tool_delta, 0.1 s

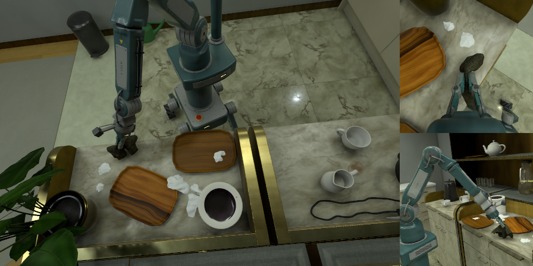R -375 715 280, -46 80 -39, -65 -1 76, 6. Base. Camera 802, -7 91 41, 100 8 0

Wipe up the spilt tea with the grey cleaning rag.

R476504532499500500501 B500500500
